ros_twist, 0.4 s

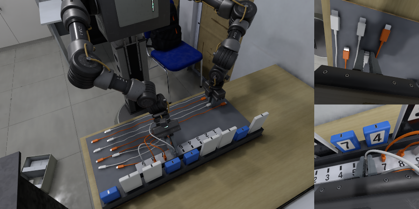R 689 -136 816, 77 -4 -63, -6 -100 -1, 8. L 525 197 773, 0 0 -100, 100 -6 0, 15. Base. Camera 1014 -352 1529, -61 29 -74, 47 88 -5

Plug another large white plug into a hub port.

right_twist: {linear: {x: 0.002, y: 0.000, z: -0.009}, angular: {x: 0.00, y: 0.00, z: 0.00}}
right_gripper: {position: 0.000}
left_twist: {linear: {x: 0.000, y: 0.000, z: 0.000}, angular: {x: 0.00, y: 0.00, z: 0.00}}
left_gripper: {position: 0.000}
cmd_vel: {linear: {x: 0.000, y: 0.000}, angular: {z: 0.000}}
